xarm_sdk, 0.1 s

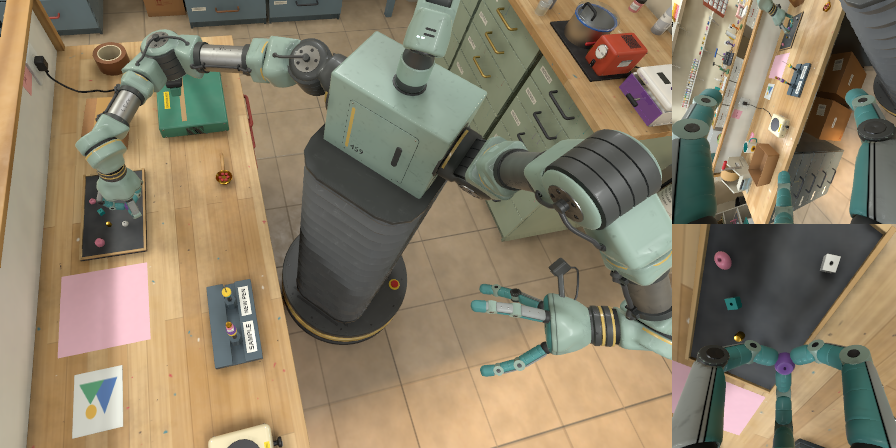R 468 -478 46, 8 -1 -100, -71 70 -7, 16, tips 0 -16 132, 14 8 132, -14 7 132. L 330 351 382, 38 -79 -49, -89 -18 -41, 142, tips 0 82 147, 71 -41 147, -71 -41 147. Base. Camera 660 190 1037, -44 -19 -88, -57 81 11
right.set_servo_cartesian([468.0, -477.6, 45.5, -176.1, 2.9, -134.1])
right.set_gripper_position(95)
right.move_thumb(0.0, -15.6, 131.8)
right.move_index(14.4, 8.0, 132.1)
right.move_middle(-13.9, 7.4, 132.1)
left.set_servo_cartesian([329.5, 350.6, 382.5, -139.8, -50.4, -111.7])
left.set_gripper_position(850)
left.move_thumb(0.0, 82.0, 146.6)
left.move_index(71.1, -41.0, 146.5)
left.move_middle(-71.1, -41.0, 146.5)
base.move(0.0, 0.0, 0.0)

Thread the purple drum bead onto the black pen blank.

right.set_servo_cartesian([498.1, -425.6, 105.7, -164.0, 11.8, -127.5])
right.set_gripper_position(6)
right.move_thumb(0.0, -13.6, 130.2)
right.move_index(9.8, 5.5, 129.4)
right.move_middle(-9.3, 5.2, 129.4)
left.set_servo_cartesian([329.4, 350.8, 382.4, -139.6, -50.5, -111.8])
